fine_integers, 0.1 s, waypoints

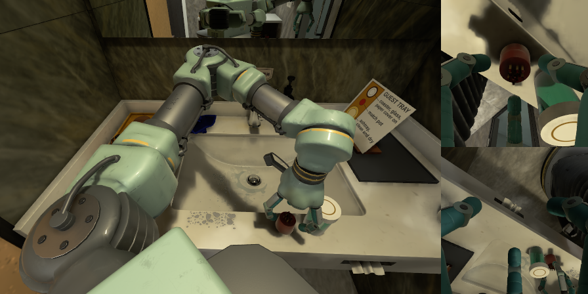R 459 -205 215, 1 0 -100, -78 63 -1, 79, tips 0 -48 147, 41 23 146, -41 24 147. L 364 130 63, 0 0 -100, 90 43 0, 59, tips 0 38 147, 33 -19 146, -32 -19 147. Base. Head 48 42. Camera 82 62 496, 50 55 -67, 74 -67 0
45864,-20465,21463,-13554,28263,-90,7934,0,-4798,14654,4086,2346,14623,-4146,2402,14687,36392,12976,6254,-16780,-26537,58,5934,0,3777,14672,3272,-1874,14643,-3246,-1885,14656,0,0,0,8368,7317

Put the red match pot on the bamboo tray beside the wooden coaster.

45910,-20498,21456,-13468,28401,-19,8000,0,-4823,14656,4121,2356,14626,-4190,2469,14686,36377,13038,4663,-16601,-26697,67,5989,0,3866,14646,3344,-1967,14651,-3300,-1920,14723,7,-26,-7,8310,7323
